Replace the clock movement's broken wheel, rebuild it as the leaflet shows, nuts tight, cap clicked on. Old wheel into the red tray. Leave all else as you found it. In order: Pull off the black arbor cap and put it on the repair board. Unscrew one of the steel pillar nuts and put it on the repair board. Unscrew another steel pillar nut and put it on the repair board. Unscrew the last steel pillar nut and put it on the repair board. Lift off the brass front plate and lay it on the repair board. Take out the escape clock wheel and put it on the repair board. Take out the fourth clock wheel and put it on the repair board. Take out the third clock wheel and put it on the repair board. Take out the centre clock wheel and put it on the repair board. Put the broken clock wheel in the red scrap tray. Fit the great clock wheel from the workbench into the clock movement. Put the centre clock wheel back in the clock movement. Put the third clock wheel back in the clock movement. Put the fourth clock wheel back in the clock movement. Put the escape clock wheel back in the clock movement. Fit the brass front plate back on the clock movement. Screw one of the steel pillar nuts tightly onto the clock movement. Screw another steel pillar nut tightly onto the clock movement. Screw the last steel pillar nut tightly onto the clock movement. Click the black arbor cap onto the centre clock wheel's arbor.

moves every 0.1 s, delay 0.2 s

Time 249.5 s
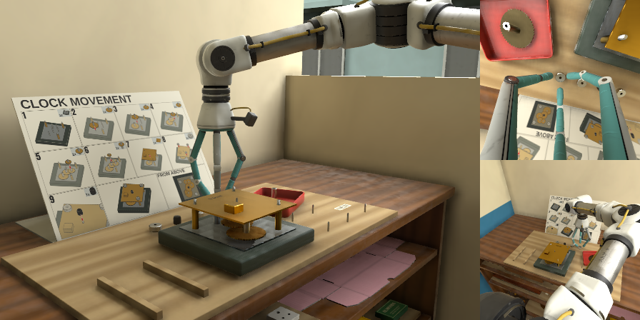C512 R487571486500600500417500444034t500476700i520512699m480512699e577478476

hold
R499503498
R499507498
R499512498
R500513499
R500512499
R500509499
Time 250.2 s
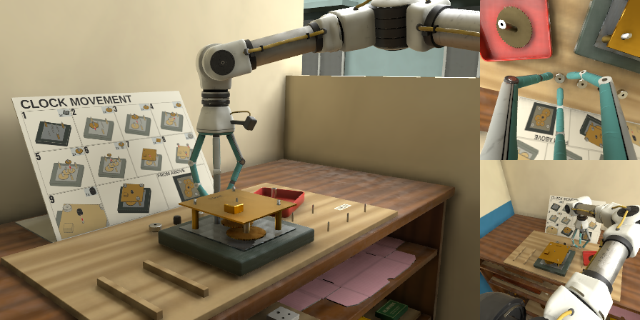C512 R487574485500600500417500444034t500476700i520512699m480512699e576480476

hold
R500502499
hold
hold
Rt500505500i496498500m504497500
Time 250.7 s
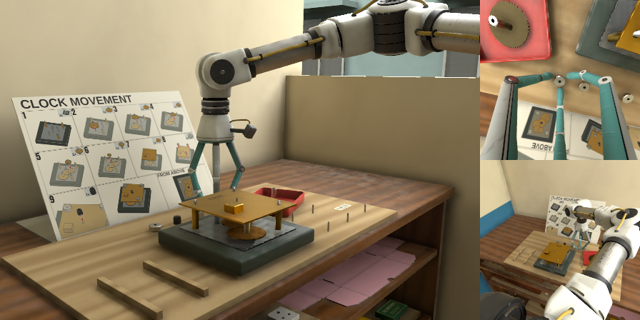C512 R487577486500600500417500444034t500476700i520512699m480512699e576481476

hold
Rt500505500i496498500
Rt500505500i496498500m504498500
Rt500505500i496498500m504498500
Rt500505500i496497500m504498500
Rt500503499i497498499m503498499
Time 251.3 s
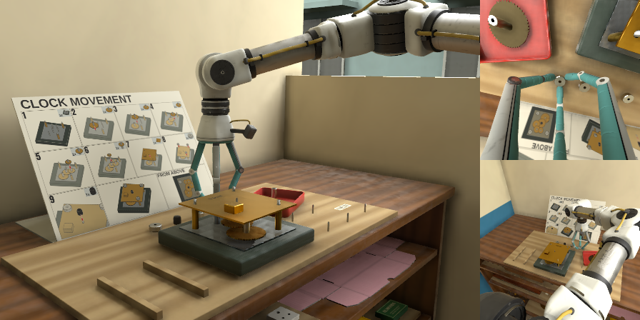C512 R487577486500600500417500444022t500483700i515509700m485509699e576481476

Rt500507497i491495496m508495496
Ri491494496m509495496
hold
hold
Ri491495497
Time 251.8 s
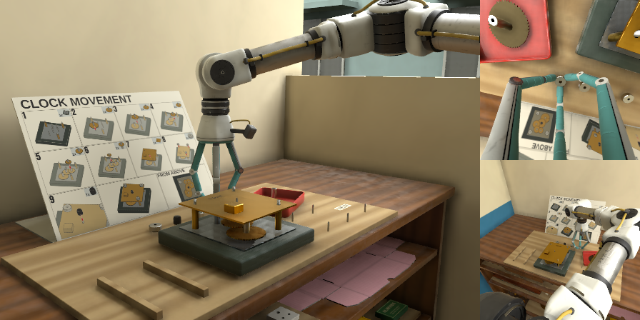C512 R487577486500600500417500444020t500485699i515509699m486508699e576481476

hold
hold
R501497498
R501495498
R500490498500498500500e500494498
R500484499500495500500
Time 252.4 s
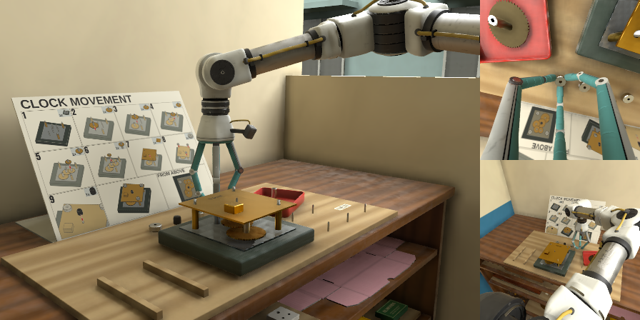C512 R487577486500600500417500444020t500485699i515509699m486508699e576481477

R500473499500482500500
R501464498500469500500
R502458496500460500500e507487500
R504458493500458500500e507486500
R506463489500460500500e509487501
